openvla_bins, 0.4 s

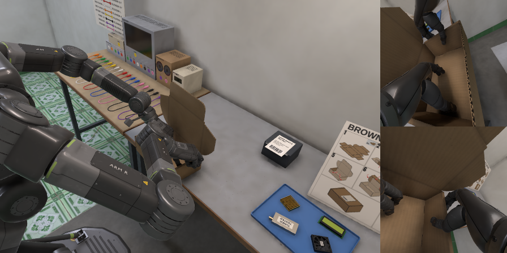R -4 147 945, 13 77 62, 96 -26 12, 36, tips 30 19 124, 21 75 125, 6 65 122, -10 40 62, -21 39 56. L -117 99 1067, -4 79 61, -89 -31 34, 91, tips 16 8 124, 24 -97 126, 6 -99 124, -10 -40 65, -21 -40 58. Base. Camera 1555, 6 -79 -61

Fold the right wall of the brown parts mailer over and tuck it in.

129 126 127 115 105 146 101 127 115 131 128 135 129 128 135 129 128 128 126 128 128 127 128 128 128 128 128 128 202 128 128 128 128 128 128 128 128 128 128 128 128 128 128 128 128 128 128
